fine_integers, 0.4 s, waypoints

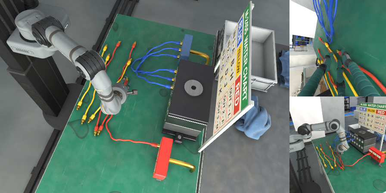R 509 -19 40, -3 82 -57, 87 -26 -42, 33. Base. Camera 717 -647 1081, -6 48 -88, 97 23 6
50911,-1908,3955,-19251,-11438,-5567,3291,0,0,0

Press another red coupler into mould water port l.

50965,-1136,2059,-19245,-11469,-5586,3290,4,0,2
